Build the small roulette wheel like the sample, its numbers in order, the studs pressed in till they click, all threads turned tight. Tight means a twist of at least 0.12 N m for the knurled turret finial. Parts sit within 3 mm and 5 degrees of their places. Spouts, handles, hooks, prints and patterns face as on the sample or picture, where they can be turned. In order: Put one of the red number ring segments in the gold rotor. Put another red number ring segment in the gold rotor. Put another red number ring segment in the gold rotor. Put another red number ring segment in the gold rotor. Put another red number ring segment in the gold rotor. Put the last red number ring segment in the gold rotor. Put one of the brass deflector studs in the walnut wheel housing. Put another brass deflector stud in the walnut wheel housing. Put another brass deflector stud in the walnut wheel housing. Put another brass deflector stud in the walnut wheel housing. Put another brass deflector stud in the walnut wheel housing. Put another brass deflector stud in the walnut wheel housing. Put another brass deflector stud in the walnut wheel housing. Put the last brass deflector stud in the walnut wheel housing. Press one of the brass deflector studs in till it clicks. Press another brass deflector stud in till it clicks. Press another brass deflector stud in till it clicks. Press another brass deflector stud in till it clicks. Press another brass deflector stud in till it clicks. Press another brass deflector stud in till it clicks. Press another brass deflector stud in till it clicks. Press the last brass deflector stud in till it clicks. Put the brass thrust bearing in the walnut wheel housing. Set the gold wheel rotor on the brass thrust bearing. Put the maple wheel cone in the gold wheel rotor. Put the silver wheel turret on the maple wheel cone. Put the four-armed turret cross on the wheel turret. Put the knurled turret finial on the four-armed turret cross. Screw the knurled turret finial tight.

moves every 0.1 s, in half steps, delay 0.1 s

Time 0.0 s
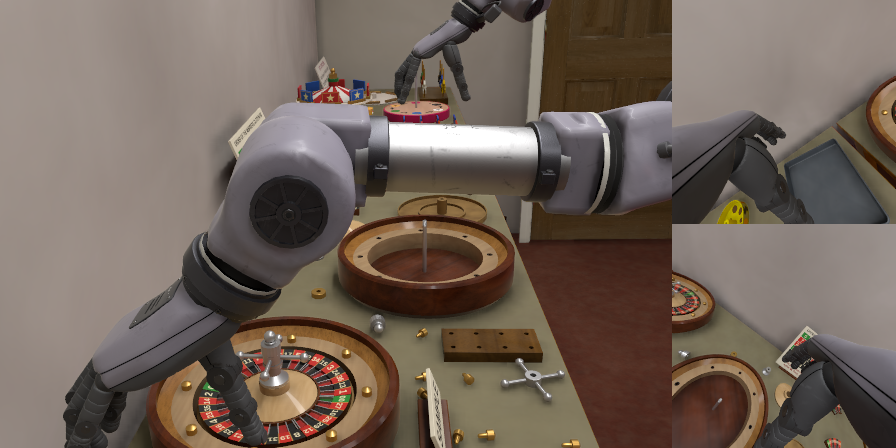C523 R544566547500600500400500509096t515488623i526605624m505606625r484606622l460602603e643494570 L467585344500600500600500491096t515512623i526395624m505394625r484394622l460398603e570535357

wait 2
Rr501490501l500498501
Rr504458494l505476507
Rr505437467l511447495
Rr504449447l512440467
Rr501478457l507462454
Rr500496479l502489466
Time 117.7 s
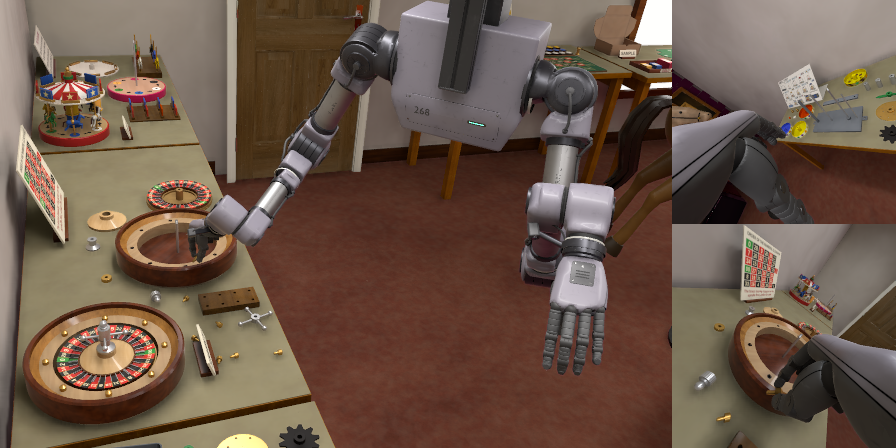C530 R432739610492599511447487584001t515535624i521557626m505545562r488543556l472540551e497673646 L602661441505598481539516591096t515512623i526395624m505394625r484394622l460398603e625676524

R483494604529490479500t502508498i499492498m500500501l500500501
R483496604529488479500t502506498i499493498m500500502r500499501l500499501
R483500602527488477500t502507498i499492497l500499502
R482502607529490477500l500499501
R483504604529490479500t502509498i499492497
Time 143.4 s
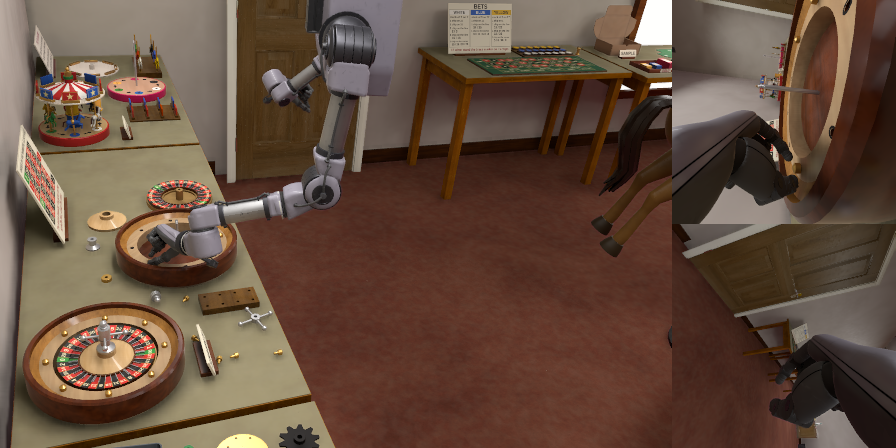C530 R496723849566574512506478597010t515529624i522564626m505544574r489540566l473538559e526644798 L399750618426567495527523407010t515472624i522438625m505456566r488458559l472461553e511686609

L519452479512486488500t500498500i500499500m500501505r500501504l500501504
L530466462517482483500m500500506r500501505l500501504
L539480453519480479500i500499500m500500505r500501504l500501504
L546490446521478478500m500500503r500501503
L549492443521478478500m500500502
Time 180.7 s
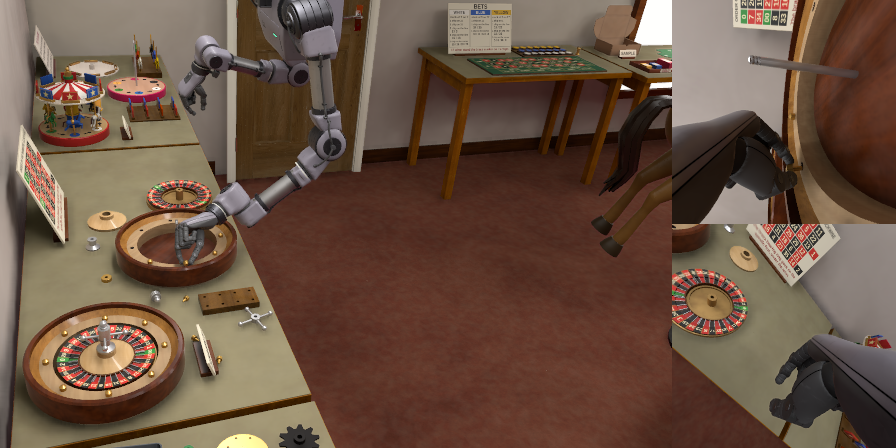C530 R399713793523593530413533464010t515529624i522564626m505544574r489540566l473538559e483677813 L422753617498566425595523518002t515467625i521444626m505455565r488458558l472460553e512685677

hold
L501502504
L501502506t501493498i499505498l500501500
L501504506
L501506504
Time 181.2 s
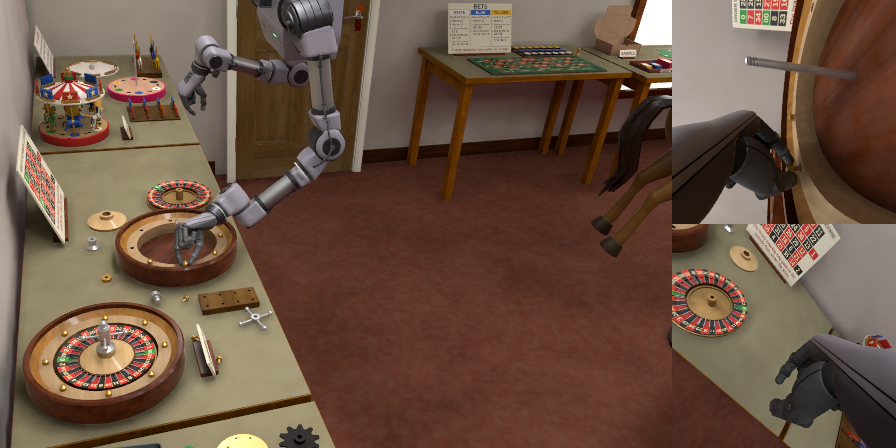C530 R399713793523593530413533464010t515529624i522564626m505544574r489540566l473538559e483677813 L422753618498566425596523518002t515467625i521443626m505455565r488458558l472461553e512685678

L501506504t501494498i499507498
hold
L500502502
hold
hold
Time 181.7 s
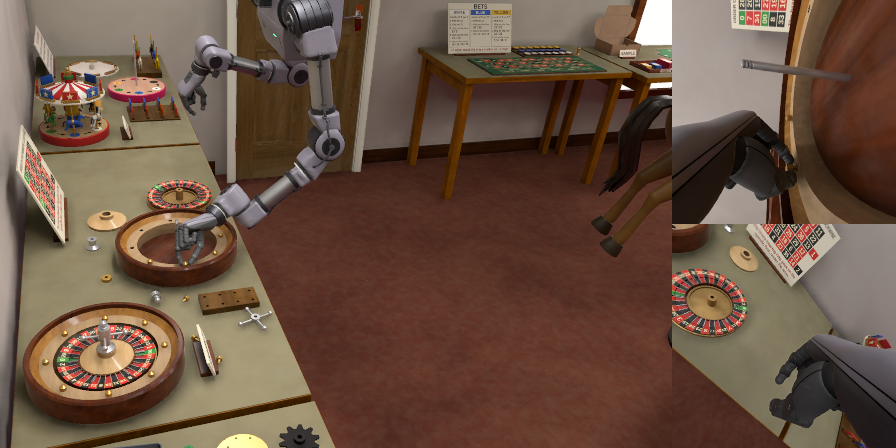C530 R399713793523593530413533464010t515529624i522564626m505544574r489540566l473538559e483677813 L422754618498566425595523518002t515466624i521443626m505455565r488458558l473461553e512685678

hold
hold
Lt501498500i500504499
Lt500500501i500501500
Lt500501500i500499500
hold
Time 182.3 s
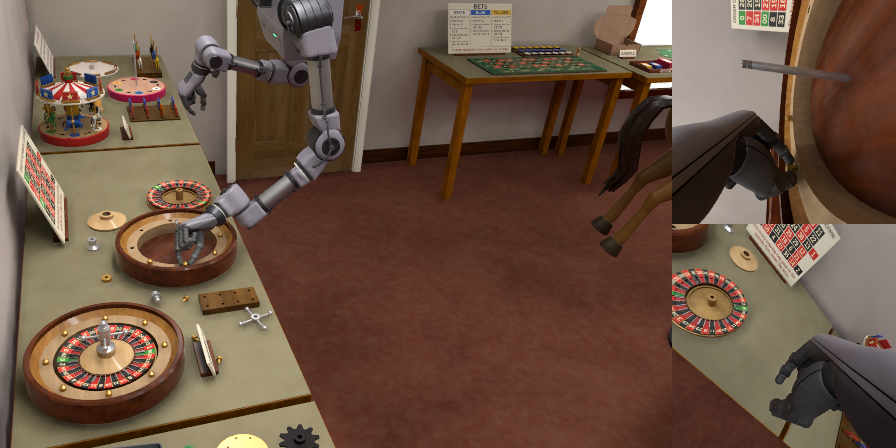C530 R399713793523593530413533464010t515529624i522564626m505544574r489540566l473538559e483677813 L422754618498566425596523518003t515467625i521442627m505455565r488458558l473461553e512685678

Lt500501499i500499499
Lt500502500i500499500
Lt500506500i500495500
Lt500507500i500494500m500501504r500501504l500501503
Lt500507500i500496499m500500506r500501505l500501504
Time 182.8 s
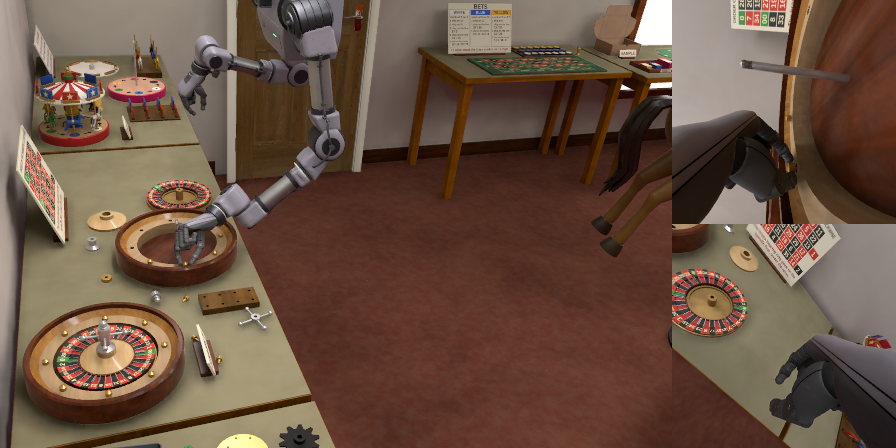C530 R399713793523593530413533464010t515529624i522564626m505544574r489540566l473538559e483677813 L422754618498566425596523518007t515470624i522439626m505455566r488458558l473461553e512685678

Lt501506500m500500506r500501505l500501505
Lt501504501m500500505r500501504
Ll500500502
Ll500500501
Lt502502501r500500501
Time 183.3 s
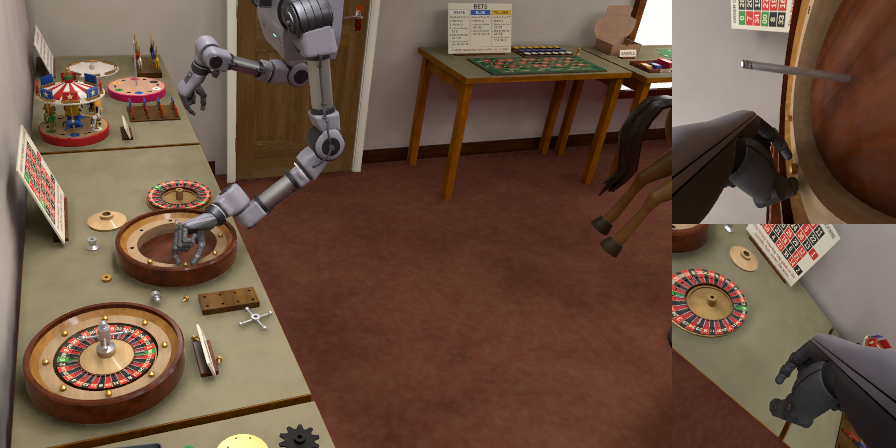C530 R399713793523593530413533464010t515529624i522564626m505544574r489540566l473538559e483677813 L421754618498566425596523518013t514474624i522436625m505456574r489460565l473462559e512685678

hold
L502492500t502508500i500496500
L502472500t502509500
L499450496503496504500t500505500
L497434492505488507500t499498500
L496436487508480511500t499495500
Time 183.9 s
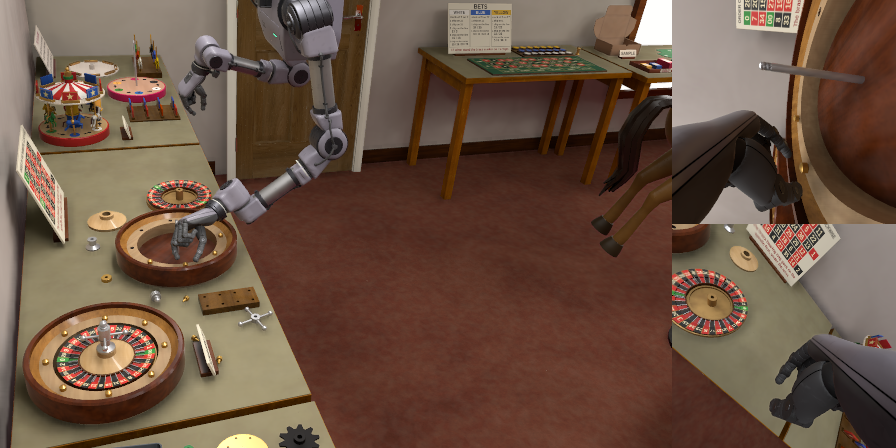C530 R399713793523593530413533464010t515529624i522564626m505544574r489540566l473538559e483677813 L422747618499568426595525521022t516481624i522432625m505456574r489460566l473462559e514684681

L497456482511474514500t499495500
L496472478513470516500
L496480476513468516500
L496484476513468516500
L496486474513470516500
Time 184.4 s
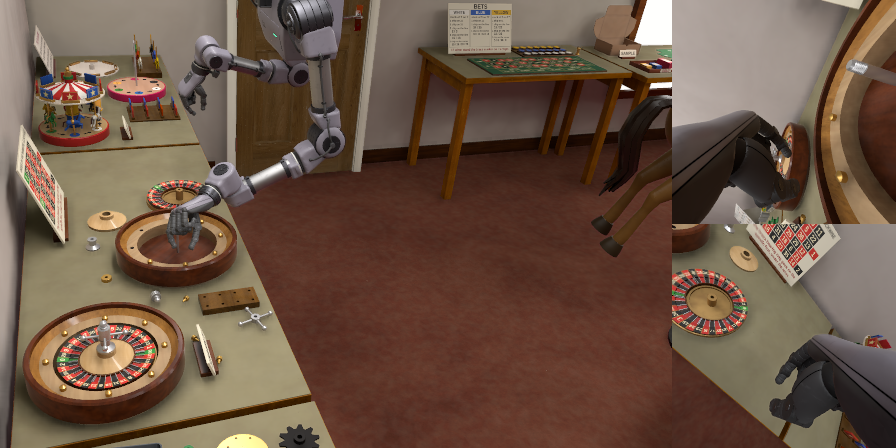C530 R399713793523593530413533464010t515529624i522564626m505544574r489540566l473538559e483677813 L421737613506576435582533547017t515476624i522432625m505456574r489460566l473462559e510685683

L496488474513470516500
L496490474513470516500
L496492474513470516500
L498494474513470514500
L497494472515470516500
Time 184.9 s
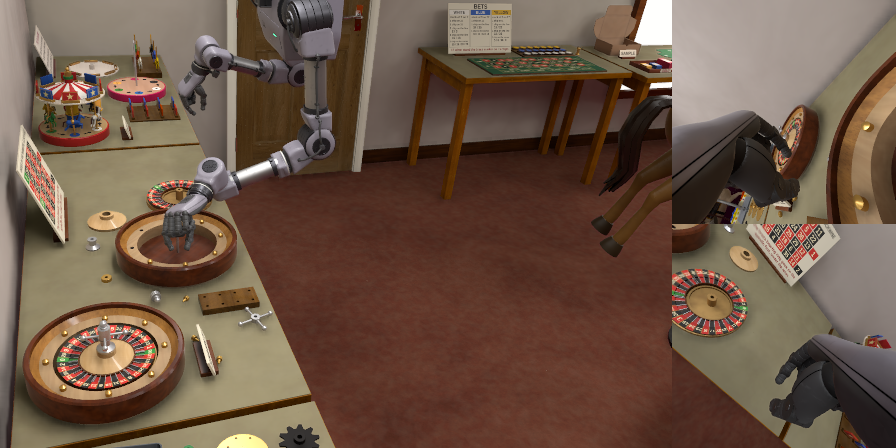C530 R399713793523593530413533464010t515529624i522564626m505544574r489540566l473538559e483677813 L420735606510585448561536571016t515476624i522432625m505456574r489460566l473462559e502686680

L498494474515468516500
L498494474513470516500
L498496476513470516500
L500498478513472514500
L499498480512474512500
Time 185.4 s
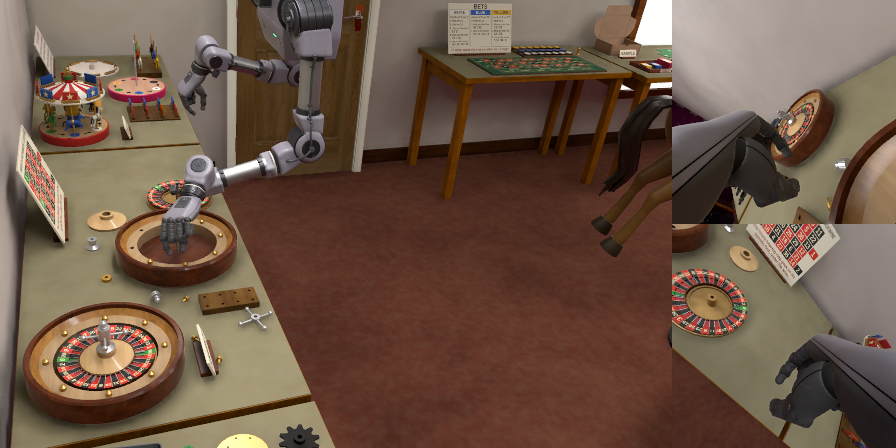C530 R399713793523593530413533464010t515529624i522564626m505544574r489540566l473538559e483677813 L420734600509592462533533588016t515476624i522432625m505456574r489460566l473462559e496686675

L498498486510480509500
L498498490505486507500
L501500494503490506500
L501500496503494504500
L500498498502496502500
